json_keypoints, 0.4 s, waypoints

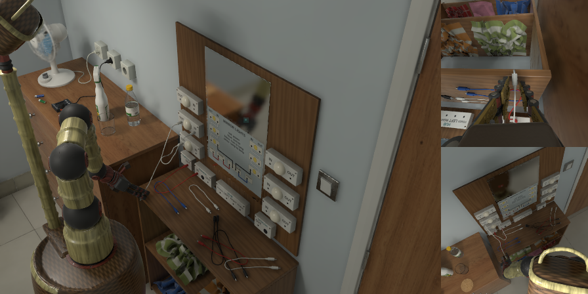R 406 313 29, 65 -11 -76, 4 99 -11, 22. Base. Camera -300 -1181 1513, 49 63 -60, 79 -62 0
{"arm": {"points": [328.8, 326.6, 119.8, 405.3, 292.2, 31.5, 407.2, 334.3, 26.8]}, "base": [0.0, 0.0, 0.000]}

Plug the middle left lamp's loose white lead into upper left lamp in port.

{"arm": {"points": [328.7, 326.6, 119.5, 405.8, 303.3, 30.0, 406.7, 323.6, 27.8]}, "base": [0.2, 0.0, -0.001]}
